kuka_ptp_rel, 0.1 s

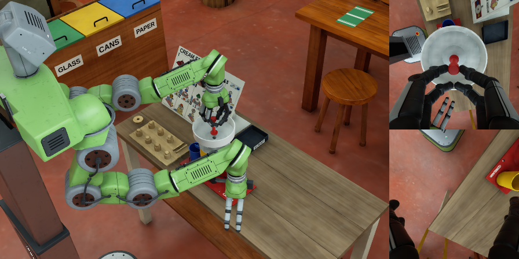R joints 30 -26 84 51 53 -139 -13, 420 -392 921, 0 0 -100, 81 59 0, 126, tips 18 -100 127, 18 102 129, -18 102 129, -18 -102 128. L joints -35 49 38 23 123 144 -37, 570 -142 1058, -1 1 -100, 97 -26 -1, 17, tips 18 15 147, 18 -18 147, -18 -8 143, -18 8 143. Torso joints 735. Base. Camera -267 -1077 2174, 46 58 -68, 74 -67 -7

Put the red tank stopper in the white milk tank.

L: GRIP(1.8)
L: SET_thumb({thumb_x 0.0, thumb_y -2.2, thumb_z -0.6})
L: SET_index({index_x 0.0, index_y 2.9, index_z -1.0})
L: SET_middle({middle_x 0.0, middle_y 2.1, middle_z -1.1})
L: SET_ring({ring_x 0.0, ring_y -2.8, ring_z -1.1})
